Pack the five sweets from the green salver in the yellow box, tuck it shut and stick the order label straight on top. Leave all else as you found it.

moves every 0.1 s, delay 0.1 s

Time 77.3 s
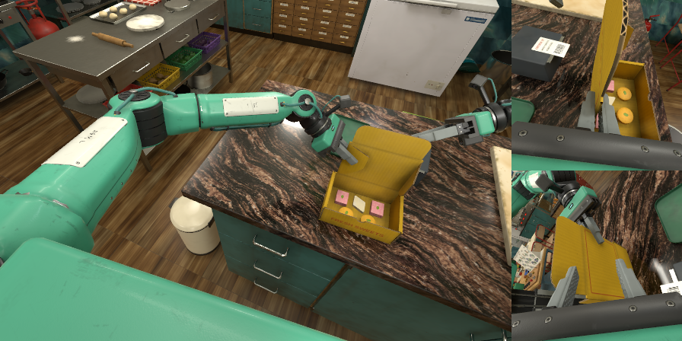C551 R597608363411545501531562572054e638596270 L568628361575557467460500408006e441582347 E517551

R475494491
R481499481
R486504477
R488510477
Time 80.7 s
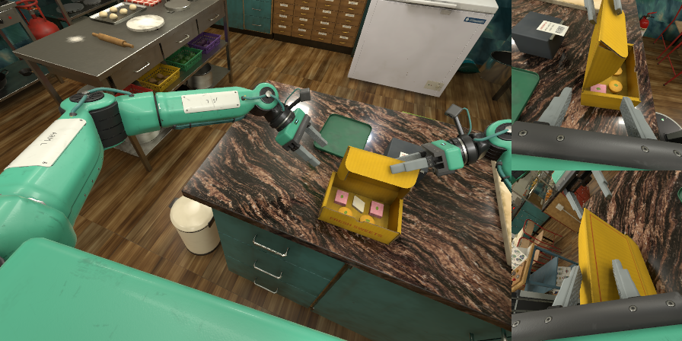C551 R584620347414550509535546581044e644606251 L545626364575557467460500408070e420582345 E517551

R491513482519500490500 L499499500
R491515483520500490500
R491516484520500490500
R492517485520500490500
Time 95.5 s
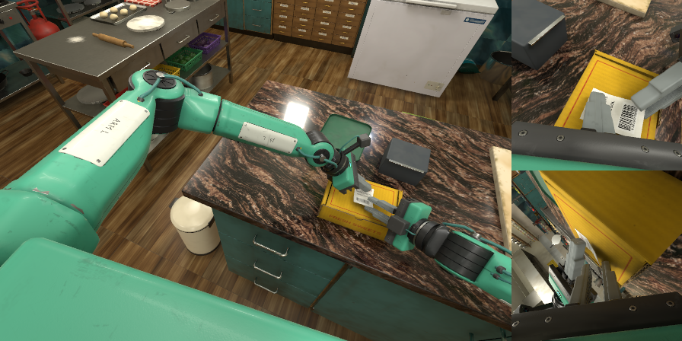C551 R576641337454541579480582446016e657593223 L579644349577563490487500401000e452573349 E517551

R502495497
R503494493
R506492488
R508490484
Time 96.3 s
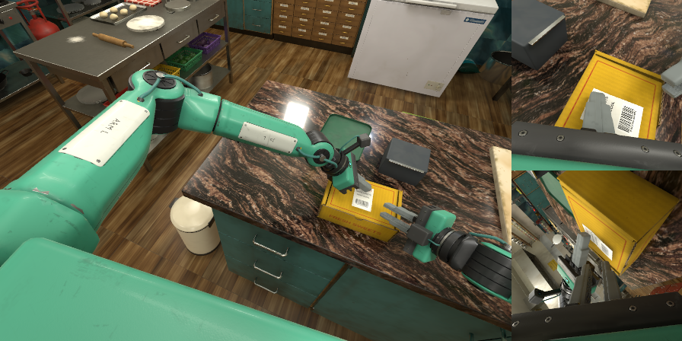C551 R583633326454541579480582446016e661580209 L579644349577563490487500401000e452573349 E517551

R510485479 L494504490
R506490486 L493504487
R502495494 L492504486
L492504485
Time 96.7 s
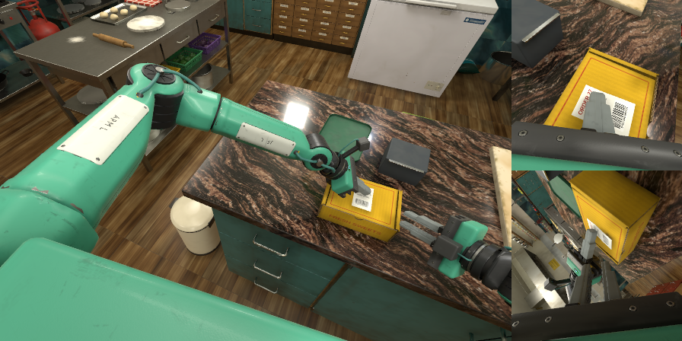C551 R588628318454541579481582446016e661573202 L577644345577563490487500401000e452568350 E517551

L492505484
R499499499 L492505483500501502500e502499500
L493504483e494509500
L492504486
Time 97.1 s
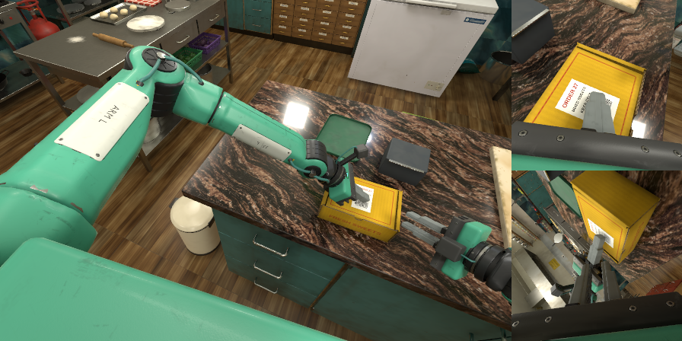C551 R588627318454541579481582446016e661572202 L575645339577563490486500401000e452565350 E517551

L494503490
R499500499 L495503492e494513499
Le497510499
hold
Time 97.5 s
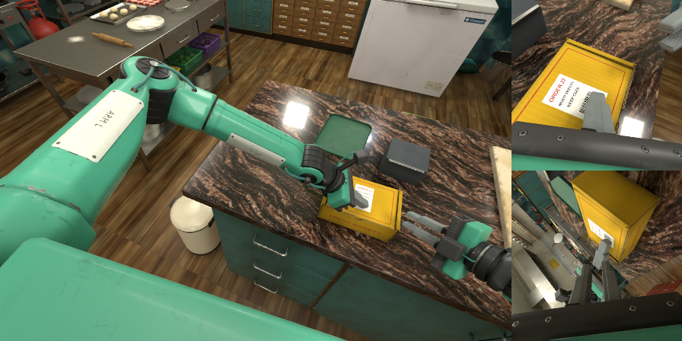C551 R588628318454541579481582446016e661572202 L573645336576564490486500401000e449570350 E517551

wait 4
R499500499
hold
hold
hold
R501498499500500500540 L498499499
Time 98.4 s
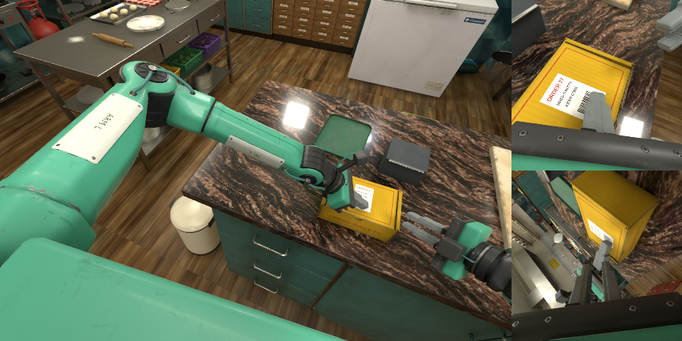C551 R588628318454541579481582446016e661572202 L573645336576564489486500401000e449570350 E517551

R503496499500500500540 L497493499
R507493498500500500540 L490482501e493485502
R510490497500500500531 L480473503500500500540e483476503
R511489497 L466468506500500500540e470469503
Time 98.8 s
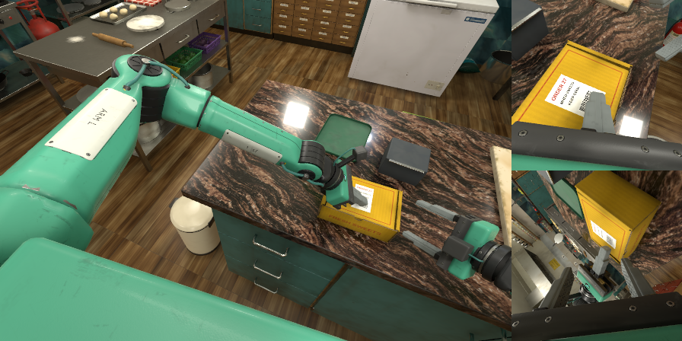C551 R591625318454541579480582446081e661568200 L569638336576564490486500401001e444564350 E517551

R511489498 L455466509500500500540
R508492498e499493499 L450467511500500500540e450472496
R504495498e500495499 L451470511500500500538e449482491
R501497499e500498501 L463476507
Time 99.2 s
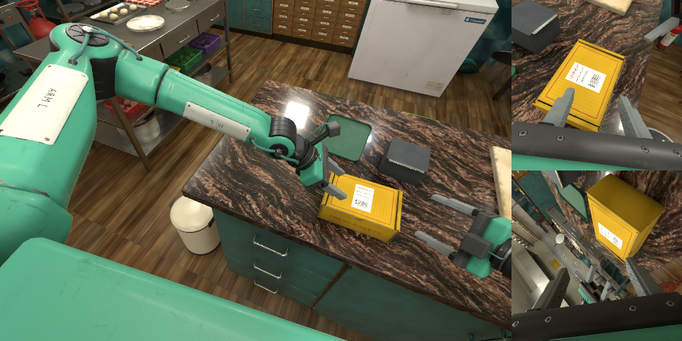C551 R596621317454541579480582446081e662563198 L550624341576564490487500401080e423552349 E517551

Re501499503 L476484504
L488493501
R499500499 L496498500
hold
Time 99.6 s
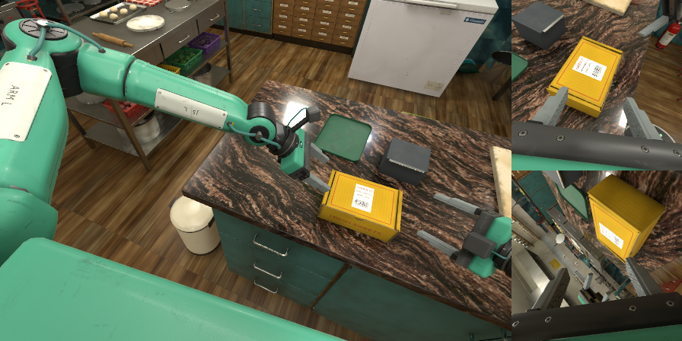C551 R596621317454541579480582446081e662563198 L544620342576564490487500401079e416551347 E517551

hold
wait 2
R497499499
L498499498
R497499499
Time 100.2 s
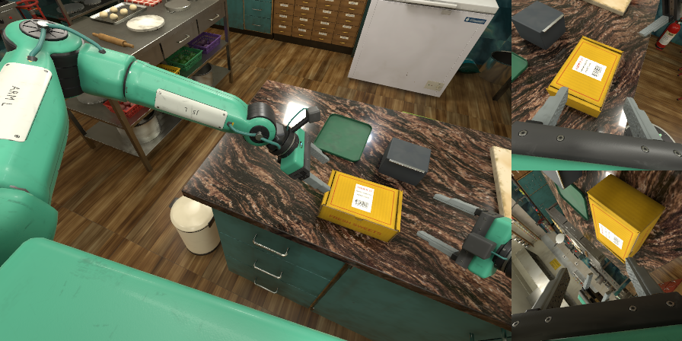C551 R596621317454541579480582446081e662563198 L544621342576564490487500401079e416551347 E517551

hold
hold
hold
hold
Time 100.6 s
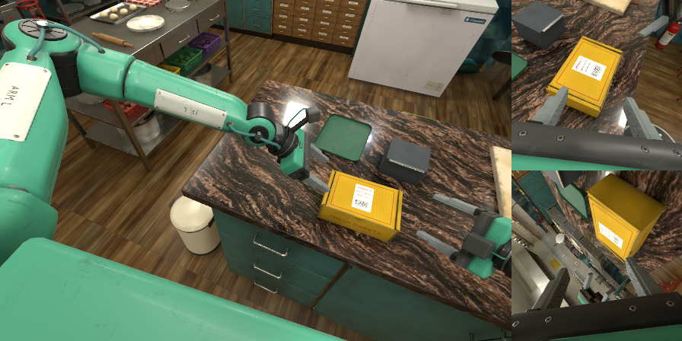C551 R596621317454541579480582446081e662563198 L543620342576564490487500401079e416551347 E517551

hold
hold
hold
hold
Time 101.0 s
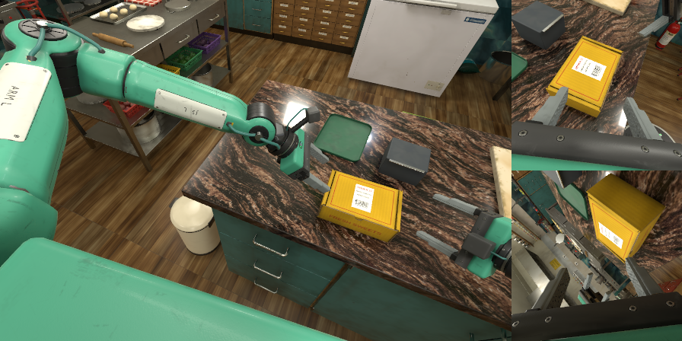C551 R596621317454541579480582446081e662563198 L543620342576564490487500401079e416551347 E517551

hold
hold
hold
hold
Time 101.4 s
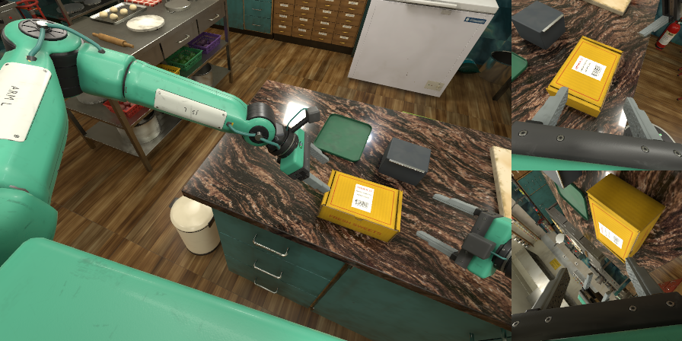C551 R596621317454541579480582446081e662563198 L543620342576564490487500401079e416551347 E517551

done
